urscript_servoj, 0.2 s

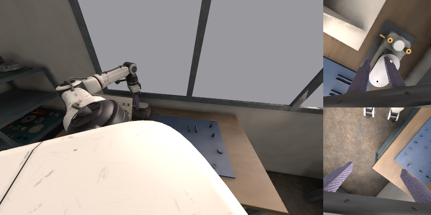R joints 131 5 -104 69 132 -97 61, 441 5 423, 0 0 -100, 0 100 0, 128. L joints 109 121 -103 82 80 -92 -29, 145 716 130, 0 0 -100, -15 99 0, 38. Torso joints 386. Base. Head 70 38. Camera 100 81 588, 27 74 -62, 94 -34 0
servoj([2.2923, 0.0851, -1.8118, 1.2022, 2.2969, -1.6912, 1.0726]) # right
rq_move(0) # right
servoj([1.9002, 2.1039, -1.7948, 1.4350, 1.3991, -1.6071, -0.5057]) # left
rq_move(179) # left
set_torso([0.386])
set_base([0.000, 0.000, 0.0000])
set_head([1.2200, 0.6623])

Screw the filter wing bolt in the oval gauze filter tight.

servoj([2.2908, 0.0830, -1.8124, 1.1990, 2.2963, -1.6917, 1.0716]) # right
servoj([1.8950, 2.1111, -1.7836, 1.3884, 1.3968, -1.6057, -0.4905]) # left
set_base([0.000, 0.000, 0.0002])
set_head([1.2186, 0.6625])
